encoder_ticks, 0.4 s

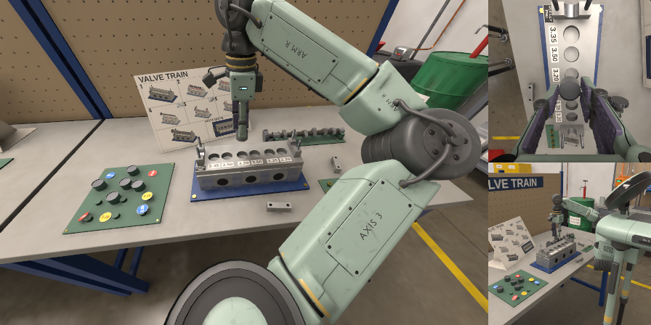R joints 65 113 -59 102 -59 112 -39, 627 -51 212, 0 1 -100, 100 -1 0, 34. Torso joints 589. Base. Head -7 45. Camera 237 -10 461, 70 -9 -70, -12 -99 0
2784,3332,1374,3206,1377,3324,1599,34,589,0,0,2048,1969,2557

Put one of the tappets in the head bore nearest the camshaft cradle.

2912,3314,1338,3186,1338,3311,1427,30,588,0,0,2048,1969,2557
